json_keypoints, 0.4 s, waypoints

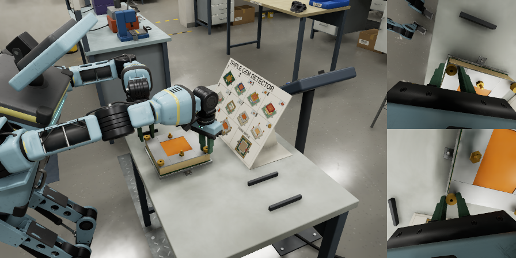R 679 -91 64, 0 0 -100, -67 74 0, 23. L 458 30 66, 0 -1 -100, 94 35 0, 34. Base. Camera 554 -1004 749, 7 84 -54, 99 -12 -5
{"right": {"points": [678.4, -91.2, 183.9, 693.0, -107.0, 63.8, 664.1, -74.9, 63.9]}, "left": {"points": [457.3, 31.2, 186.3, 483.2, 39.6, 66.3, 432.4, 20.7, 66.3]}, "base": [0.0, 0.0, 0.000]}

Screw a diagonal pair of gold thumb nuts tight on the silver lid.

{"right": {"points": [678.4, -91.2, 185.8, 698.0, -112.5, 65.8, 659.1, -69.4, 65.9]}, "left": {"points": [456.8, 31.2, 186.3, 485.5, 40.9, 66.4, 429.5, 19.9, 66.2]}}
